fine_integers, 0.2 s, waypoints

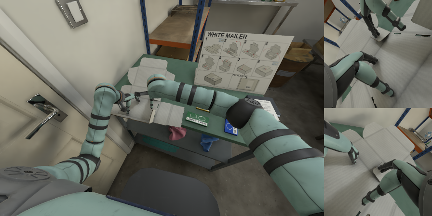R 500 165 48, -10 16 -98, 98 20 -7, 81, tips 13 -11 103, 18 89 104, 3 89 105. L 462 271 16, -2 1 -100, -96 28 2, 81, tips 13 10 103, 18 -89 104, 4 -90 105. Base. Camera 134 18 502, 57 15 -81, 21 -98 -3
50014,16514,4771,-18850,-22843,-905,8060,1269,-1066,10319,1843,8880,10433,304,8883,10537,46171,27078,1565,18802,-25009,-267,8060,1286,1041,10329,1778,-8930,10416,380,-8983,10528,0,0,0

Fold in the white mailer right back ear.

49473,16056,8217,-18842,-22821,-927,8060,1335,-1056,10345,1792,8942,10426,311,8928,10532,46242,27060,367,18478,-24760,-803,8017,1323,960,10361,1784,-8897,10428,575,-9579,10581,3,3,2
